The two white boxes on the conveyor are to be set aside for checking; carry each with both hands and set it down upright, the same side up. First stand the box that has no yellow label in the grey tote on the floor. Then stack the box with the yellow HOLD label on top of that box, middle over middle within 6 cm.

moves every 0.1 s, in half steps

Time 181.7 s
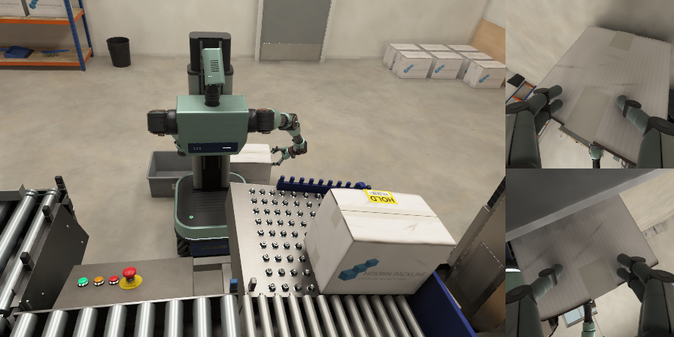C538 R462844709586542528489462592079t500452646i512547647m488548647e408752650 L556844715431565532496540409080t500549645i512452646m488452647e563742662

R535484496 L468490503
R535476496e518490497 L466482502e487490507
R534466498e517484493 L468472503e486480504
R534460498e518476491 L466462500e486472504
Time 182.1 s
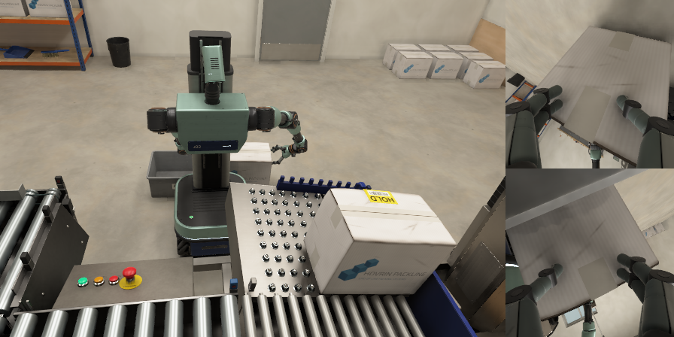C538 R462840708587542527490462592079t500451645i512547647m488548646e408749651 L556840715431565532496541409079t500549645i512452646m488452647e563739662

R534452498e517464499 L468454501e489462507
R534440498e517448507 L468446503e490448512
R534440498e516446509 L468446503m500502501e492448512
R534448498e516458501 L468452501e489458507
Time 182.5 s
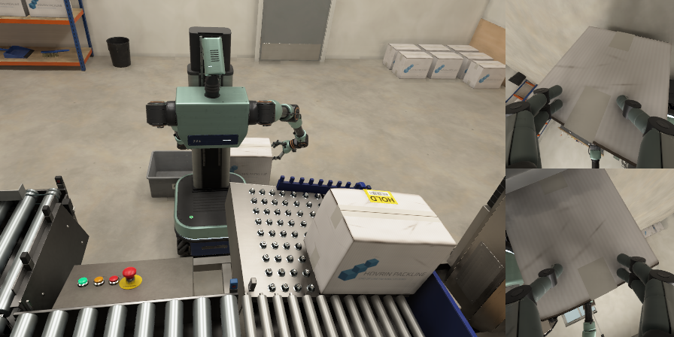C538 R462830709586542527490462592079t500451645i512547647m488548646e408738653 L556830715431565532496541409079t500549645i512452646m488452647e563729663

R535452496e516466497 L468456501e488464505
R533452496e516466497 L466456500t500499501e488464505
R532452497m500500501e516468495 L466456500e488464505
R534454498e517470493 L466456500e486466504
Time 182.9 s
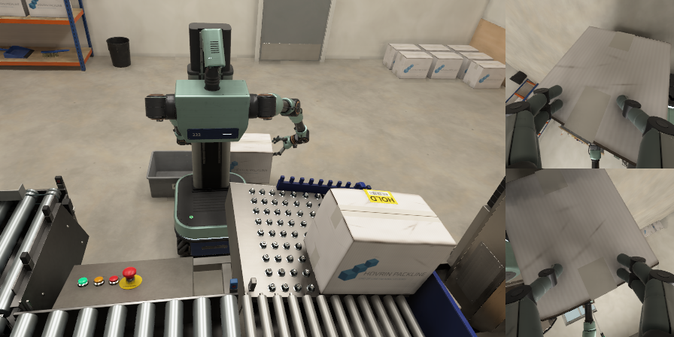C538 R462822708587542527490462592079t500451645i512547647m488548646e408729653 L556822715431565532496540409079t500549646i512452646m488452647e563720663

R535452496e518466495 L468454501e488464505
R534450498e516464495 L468454501m500502500e488464505
R534448498e518462497 L466452500e487460507
R532450497t500501501e516464497 L466454500e487462507
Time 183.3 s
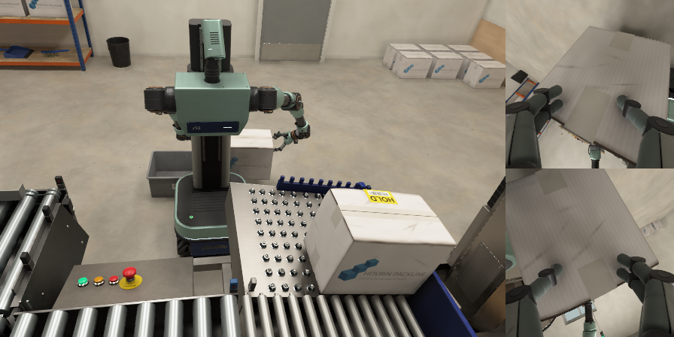C538 R462813709586542527490462592079t500451645i512547647m488548646e408721652 L556814715431565532496540409080t500549646i512452646m488452646e563712663

R532450497e516464497 L466454502e488464505
R535452496e516468495 L468456503t500498500e486466504
R535452496e518464497 L468454501e488462505
R535452496t500502500m500501502e518466497 L466454500e487462507
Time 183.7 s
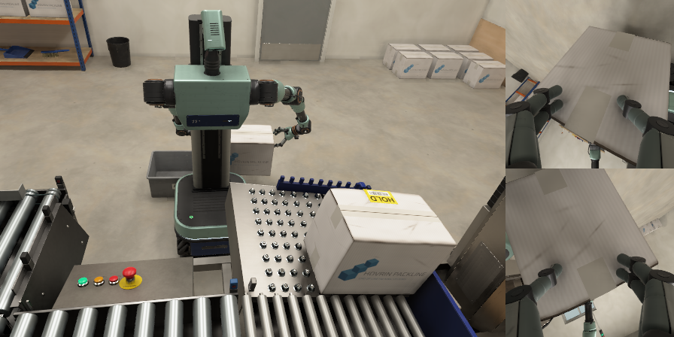C538 R462805708586542527490462592080t500450646i512547647m488547646e408712653 L556805715431565532496540409080t500549646i512452646m488452646e563703663

R534452498e516468495 L466454500e488464505
R533454496t500503500e516468495 L466456500e486466504
R533452496e516466497 L466456500t500498500m500502501e488464505
R534450498m500501501e516466497 L466454502e488464505
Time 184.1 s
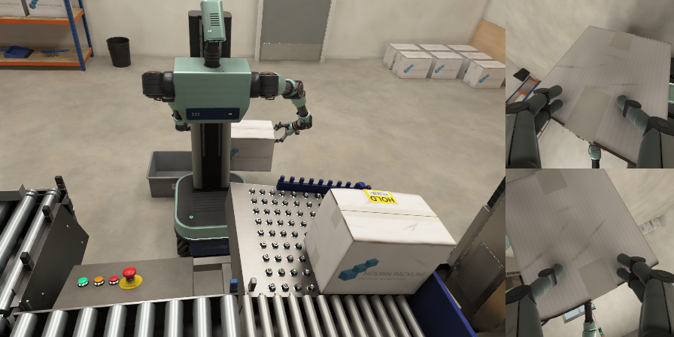C538 R462796709586542528489462592079t500452645i512547647m488548647e408704653 L556797715431565532496540409080t500549645i512452646m488452646e563695663

R534450498e518464497 L468454503e488464505
R533454496e516468495 L468456501e486468504
R533452496t500501501m500500501e516466495 L466454500e488464505
R533450496e516464497 L466452500m500503501e487460507
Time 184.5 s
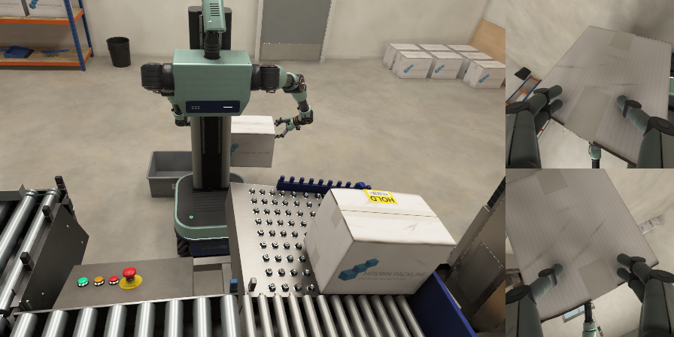C538 R462788709586542528489462592079t500452645i512547647m488548647e408696652 L556788715431565532496540409080t500549645i512452646m488452646e563686663

R532452497e516468495 L466456502e486466504
R535460496e517480486 L468464501e484478499
R535470496m500500501e518492483 L466474500e482490497
R533480496e516500488 L466486500t500498501e485498500
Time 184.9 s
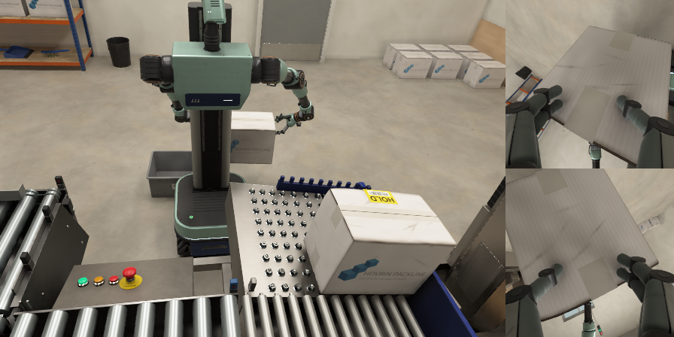C538 R462782709586542528489462592079t500452645i512547647m488548647e408690651 L556782715431565532496540409080t500549645i512452646m488452647e563681662

R533488496 Lm500503501
Rt500501501
Lm500503501
hold
hold
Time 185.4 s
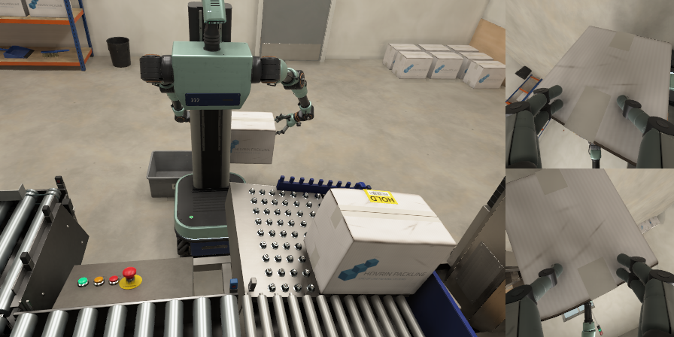C538 R462782709586542527489462592079t500451646i512547647m488548647e408690650 L556782715431565532496540409080t500549646i512452646m488452647e563681662

R528484498 L462490501
R520478498501502498500 L453484502
R498486499501500503500m500501500 L434490504500496508500
R477502499501498504500 L411506504499494510500
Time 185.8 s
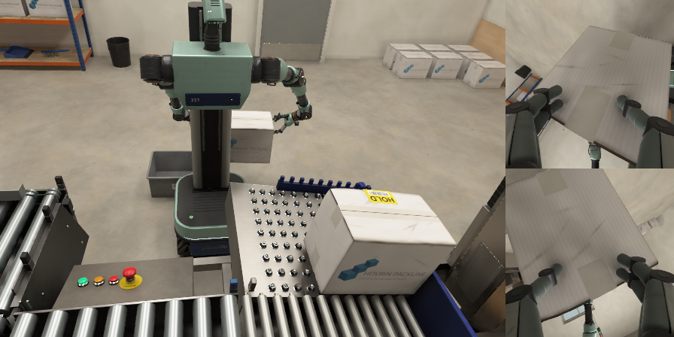C538 R457782709585544529489462592079t500451646i512547647m488547646e407686653 L551782716430564531496540409080t500549646i512452646m488452647e562678664

R465518499500496506500t500502500 L398522506t500497500
R466524500501496504500m500501501 L398528506500496508500
R465524499503496505500 L396526505499494510500
R463516499502496507500 L394520503m500503500
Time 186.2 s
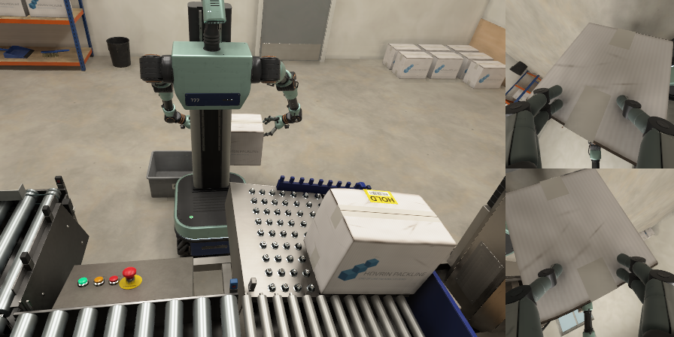C538 R442788709580550532488461591079t500451645i512547647m488548646e400690650 L536789717428563529498540408079t500549645i512452646m488452647e554684664

R460508500502496507500 L392512504500496508500
R456504499500496506500 L388508503500496508500
R456504499500496506500 L386504502500494508500
R456504499501496504500 L386506502
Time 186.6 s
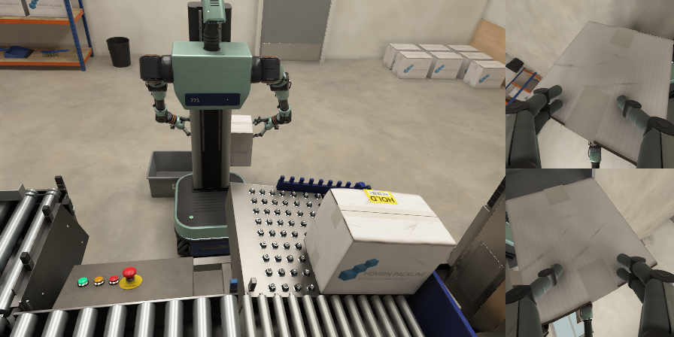C538 R426791709575556536486461591079t500451645i512547647m488548646e394689650 L520792718427562528499540408079t500549645i512452646m488452646e546686666

R457506497501496504500t500502501 L389506501
R459506496501494504500 L389506499500496506500
R459504496502494507500 L389504499
R457502497500496506500 L388504497500496506500
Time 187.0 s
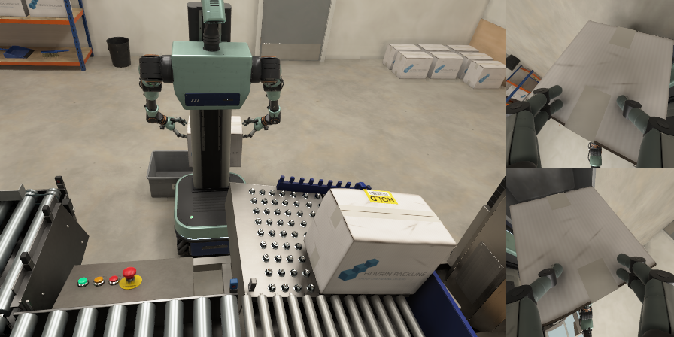C538 R410794708568562539484460590079t500451646i512547647m488548646e387689648 L504795719426562527500540408079t500549645i512452646m488452646e537688667

R455500496501496504500m500501501 L386502496t500497501m500504501
R456500495501494504500 L385498493500496506500
R458498495501494504500 L387496492
R459498496501496504500 L387496492
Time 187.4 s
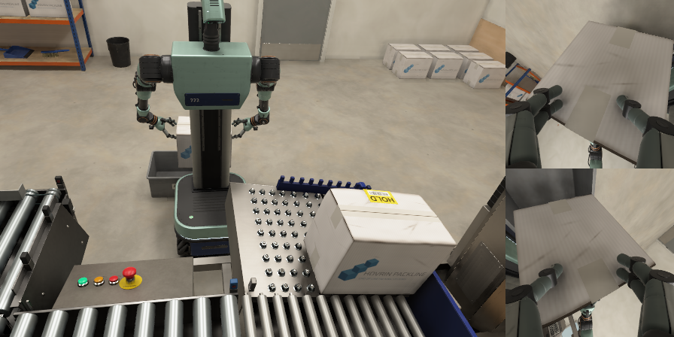C538 R394795707561567542483459590079t500451646i512547647m488548647e380688646 L487796719426562526501539408079t500549646i512452646m488452646e528688668

R458500495500494506500 L386498490502496507500
R459500496500494506500t500502500 L388498490
R459496496500494506500m500500501 L388496488
R460492494500496506500 L389490486
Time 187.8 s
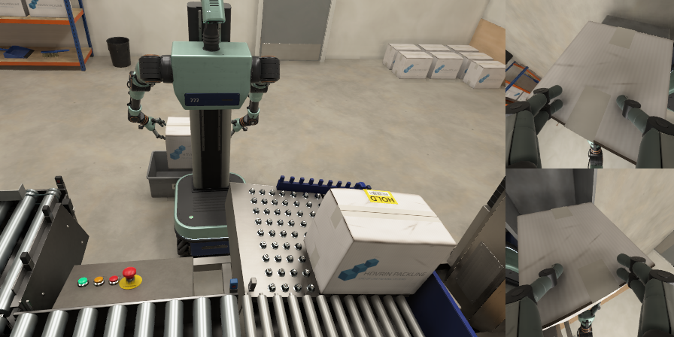C538 R378796705553572545482458589079t500452646i512547647m488548647e374687644 L471798717426562526501540408079t500549646i512452646m488452647e519691666

R456486495500494506500t500502500 L387482486501498504500
R458480495500494506500 L390474484
R466480496500496506500 L398476485
R476488497501496504500 L408484486503498505500t500498500
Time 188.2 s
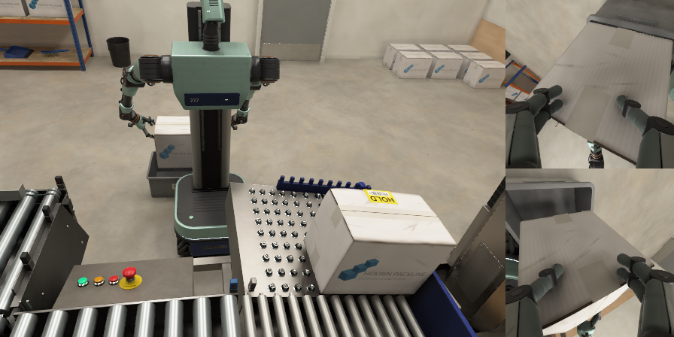C538 R363794703543577547481457588079t500452645i512547647m488548647e368682643 L456796716427563526501540408079t500549646i512452646m488452647e510688667

R490496499501498503500m500499500 L423492486
R506504502500500500500t500501500 L439498487
R520504504 L453498490
Rm500499499 L463492493500498506500
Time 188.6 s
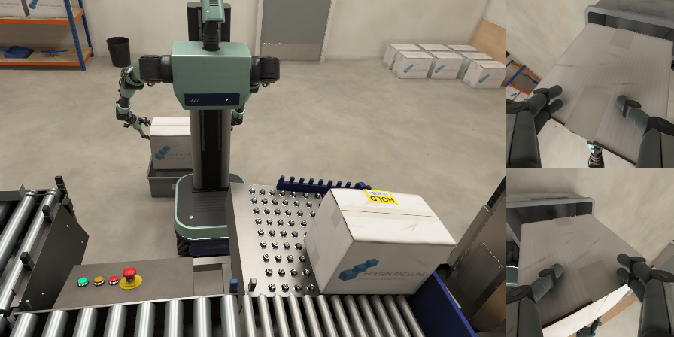C538 R358795702540579547481457588079t500451645i512547647m488548647e367683642 L450798715427563526501540408079t500549645i512452646m488452647e506691664

L466486494
hold
Lm500504501
R530494505 L463486493
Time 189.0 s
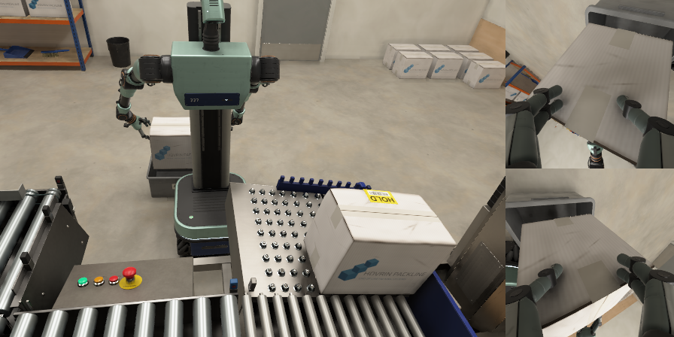C538 R358795702540579547481457588079t500451645i512547647m488548646e367684642 L450798715427563526501540408079t500549645i512452646m488452647e506690664

R525494506m500499501 L459488491
R526494504
R530494505 L463486491t500498501
Rt500502501
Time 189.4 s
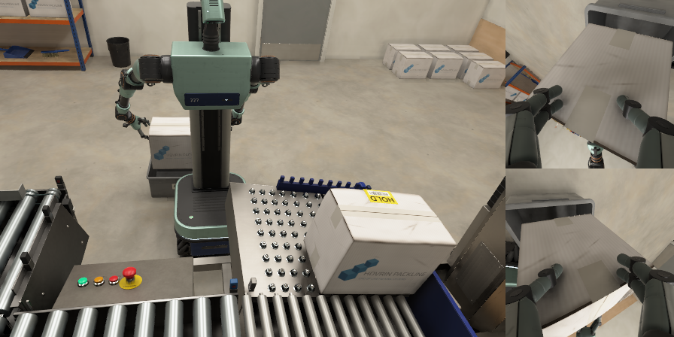C538 R356795702540579547481457588079t500451645i512547647m488548647e366684641 L449798715427563527501540408079t500549646i512452646m488452647e506691664

hold
hold
R532498506 L467490492
R534506506e510518503 L467498492e488520490
R534518504e509526505 L467510492e488530492
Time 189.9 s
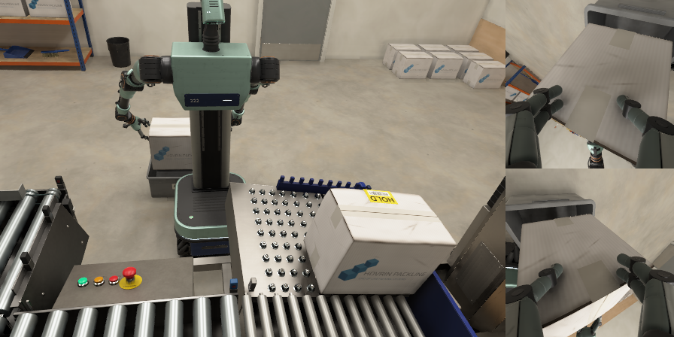C538 R356797702540579547481457588079t500451646i512547647m488548647e366686640 L449800715427563526501540408079t500549646i512452646m488453647e506692663

R534528506e508536507 L467520492t500497500e487540494
R534538506t500502500e512550502 L466530494e489552488
R534546506e514564496 L467538492e491566481
R534544506e514562496 L467536492m500504500e491564481
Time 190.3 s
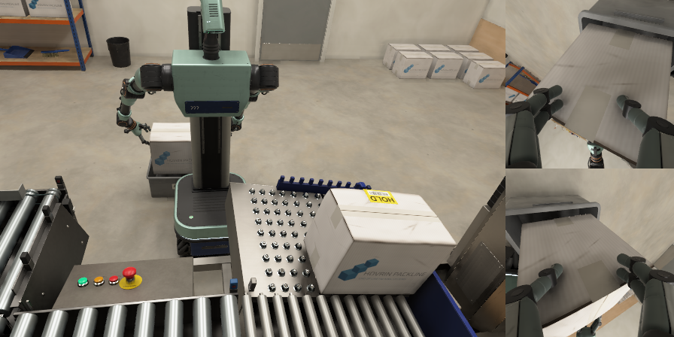C538 R356807702540579547481457588079t500451646i512547647m488548647e367695640 L449809715427563526501540408079t500549646i512452646m488452647e506702662

R534538506e513552500 L467530492e490552486
R533536508e510546503 L467526492e488548490
R531536508e510546503 L467526492e488548490
R532538506e510548503 L466528494e489550488
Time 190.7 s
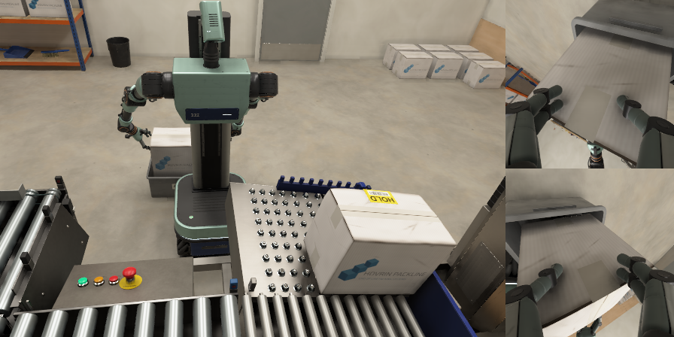C538 R356816702540579547481457588079t500451646i512547647m488548647e367705639 L449819715427563526501540408079t500549645i512452646m488452646e506712661

R534536506e508544507 L467528492e488546492
R534534506t500502500e509542505 L466526494e487544494
R531536508e510546503 L466528494e488548490
R532536506e509544505 L467526492e487544494
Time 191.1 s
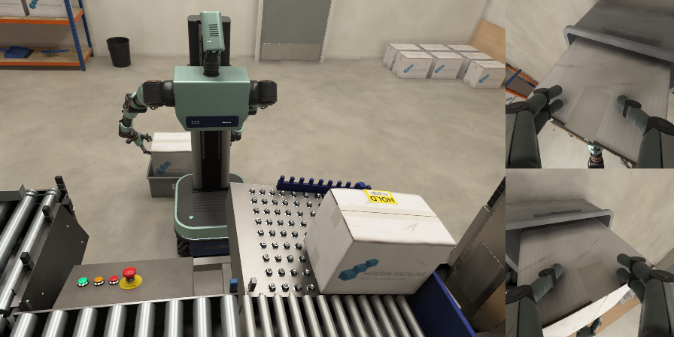C538 R356825702540579547481457588079t500451645i512547647m488548647e367714639 L449828715427563526501540408080t500549645i512452646m488452646e506721661

R531534508e509542505 L467524492e487544494
R531534508e509544505 L466526494e488548492
R532536506m500499500e509544505 L466528494e488548492
R534536506e509544505 L466528494e488546492
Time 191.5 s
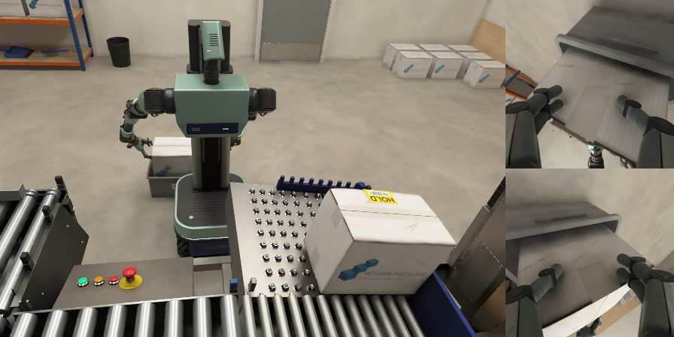C538 R356834702540579547481457588079t500451645i512547647m488548647e367723639 L449836715427563526501540408080t500549645i512452646m488453646e506730661

R533536508e509546505 L466528494t500496500e487546494
R531538508e511550504 L467530492e488550490
R531536508e510548503 L466528494m500504501e488548490
R532536506e508542507 L467526492m500504501e487542496
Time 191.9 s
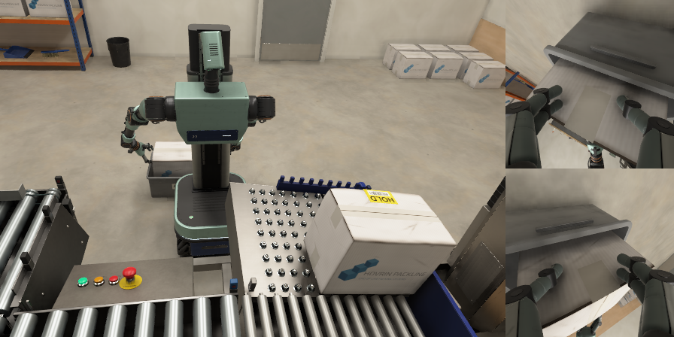C538 R357843702540579547481457588079t500451645i512547647m488548646e367732639 L449846715427563526501540408079t500549645i512452646m488452646e506739661

R531526508e505526516 L466516494e485526508
R531516508e503516516 L466506494e485516508
L466494494t500497501
hold
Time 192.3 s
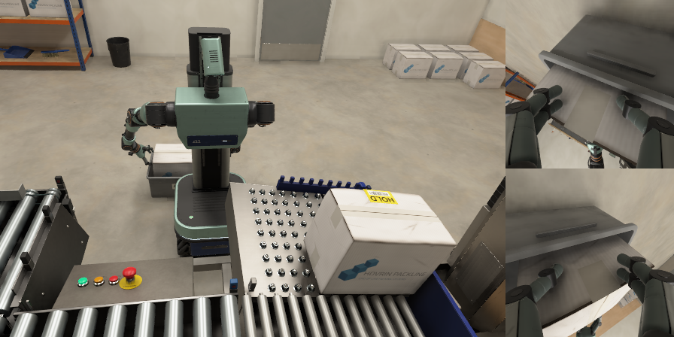C538 R356846702540579547481457588079t500451645i512547647m488548646e366736641 L449849715427563526501540408079t500548645i512452646m488452647e506742664

Lm500505501
Rm500498500
hold
Lt500498501
R534500506m500498501 L467492492
R534502506e509510505 L467496492m500506500e488516490
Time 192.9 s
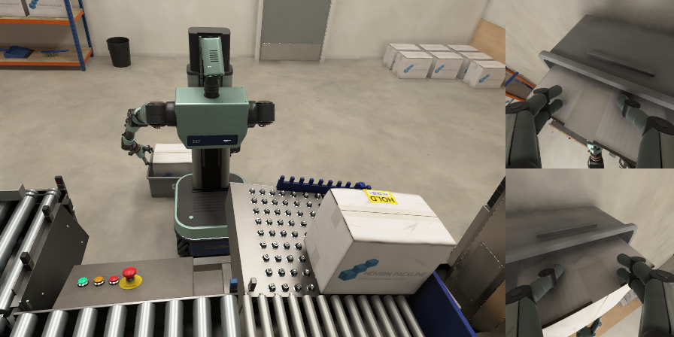C538 R356847702540579547481457588079t500452645i512547647m488548646e366736641 L449849715427563526502540408079t500548646i512452646m488452647e506742663

R534504506e509510505 L467498492t500498500e488516492
R534504506m500497501
R534504506502502494500t500501501 Lt500499500
Lm500507501
Rt500500501m500496501
Lt500500501
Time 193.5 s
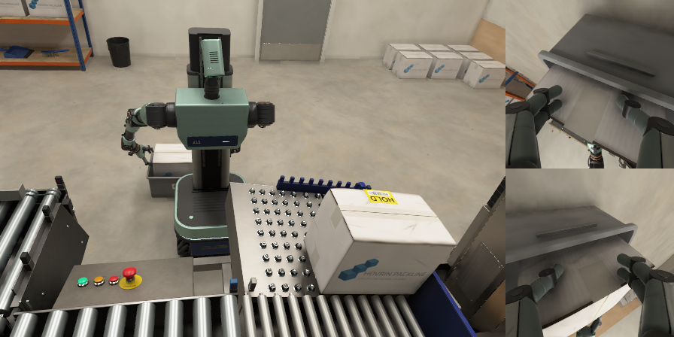C538 R356847702540579547481457588079t500452645i512547647m488549647e366736641 L449849715427563526502540408079t500548645i512452646m488451646e506743664

R526502504t500497501i500503500m500499501 L475494492t500503501i500497500m500505501
R512498502t500496501 L489492495501500504500t500504501m500504501
R494494498501500496500 L507490498i500498500m500504501
R475490494500498500500t500496500m500501500 L527488502502502501500t500504500m500502501
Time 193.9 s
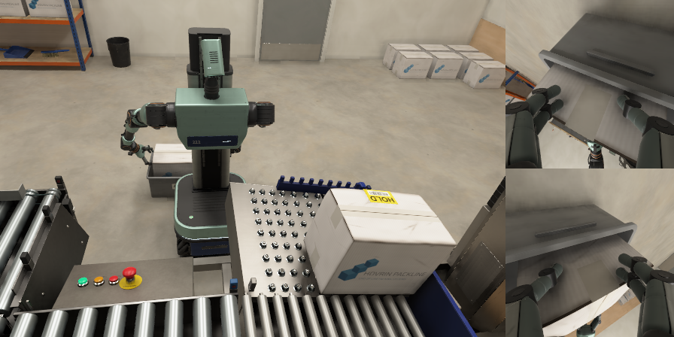C538 R356846702542578547481457588082t500450646i512550647m488547648e366737640 L450848715426562526501540408081t500550646i512450647m488454647e506742665

R467488492m500502499 L535490502t500502500m500499500
R480492496502498501500t500500499m500502499 L520494502500502500500t500500499m500496499
R494496498m500502499 Lm500496499
hold
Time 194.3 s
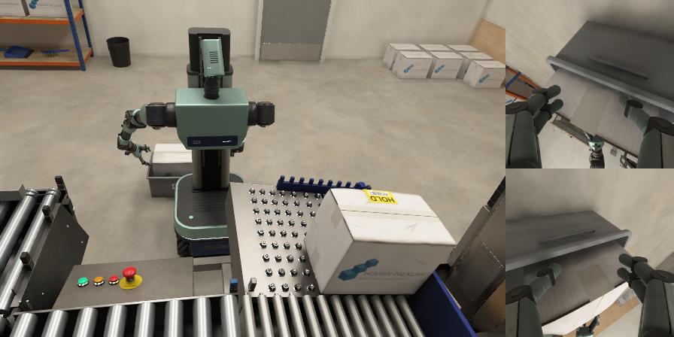C538 R352845701541578548480457588084t500448646i512550647m488549647e364737639 L454847715427562527500540408084t500552645i512450647m488452647e508739667

Lm500498500
hold
hold
L502500501
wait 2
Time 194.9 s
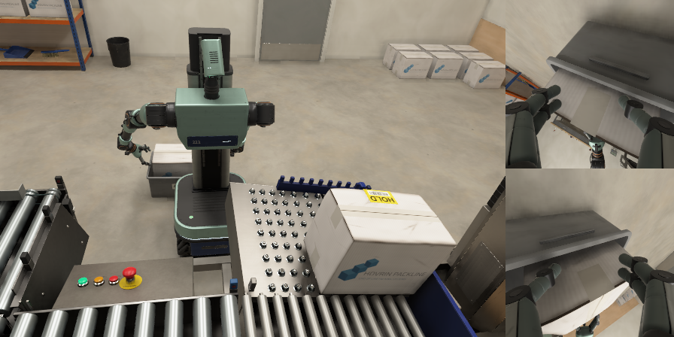C538 R351845701540578548480457588084t500449645i512550647m488550646e364737639 L454848716426562527500540408084t500551645i512450647m488450647e508740667

L501498498
hold
R501496498498498499500t500505500i500496500m500495500 L503498499t500498500i500502500m500502500
R494494492497494495500t500512500i500488500m500488500 L515502500498502499500t500495500i500504500m500503500
R484492485497488491500t500512500i500488500m500487500 L529506503498504499500t500498500i500502500m500502500
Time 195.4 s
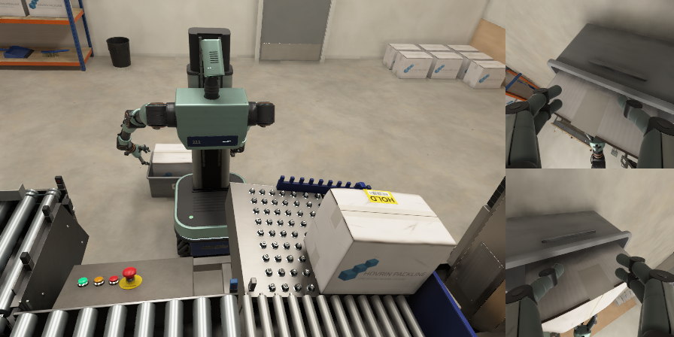C538 R350845700541578548476458588071t500456646i512544647m488543646e364737639 L456848716427563527500539408080t500549645i512452647m488452647e509739667

R477490474495480484500i500488500m500488500 L544510501498506499500t500495500i500504500m500504500
R470486468492474479500t500504500i500488500m500488500 L558512503496508499500t500502500i500501500m500501500
R471486466493472477500t500509500i500488500m500488500 L564514503496510499500t500501500i500499500
R475488465491472474500t500511500i500488500m500488500 L564514503496510499500i500499500m500499500
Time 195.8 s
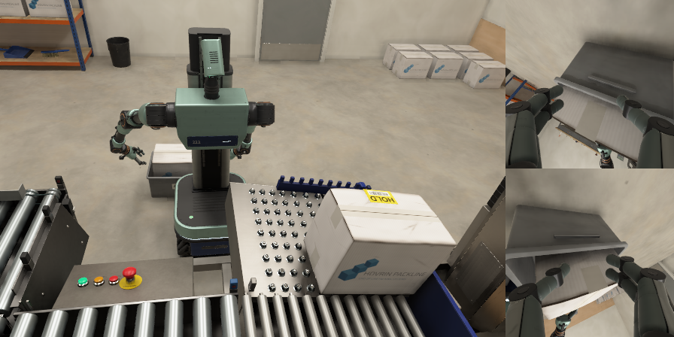C538 R345842694543574552454469583048t500465646i512530647m488529647e359736636 L468851716429564530494537407078t500549645i512453647m488453647e514741667

R479490466491472476500t500512500i500490500m500490500 L560514502496508499500i500499500
R484490466491470476500t500511500i500495500m500495500 L560512504496510499500
R487492467491470476500t500505500i500496500m500497500 L561512500497510497500
R489494467489472476500t500501500i500499500 L561512498497510497500
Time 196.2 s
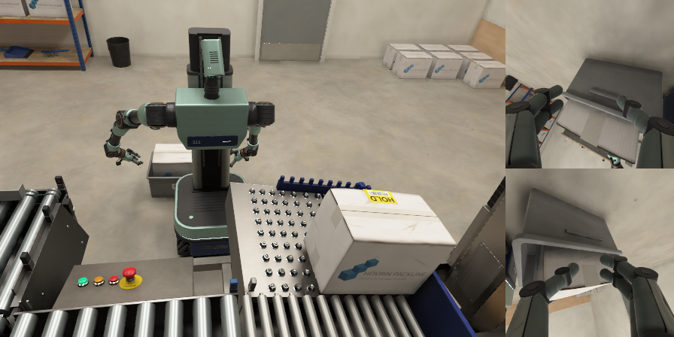C538 R341841687544570556433485572029t500476646i512523647m488522646e355735633 L481854717433566533488535407079t500549645i512453647m488453647e520742667

R493494469489474476500t500504499i500495499m500495499 L559512499496510499500
R497496470489474476500t500501500i500499500m500500501 L559512498496510499500
R499496470489474476500t500505499i500496499m500497499 L560510496497508497500
R499498468489472474500t500501500i500501500m500501500 L561510494497510497500
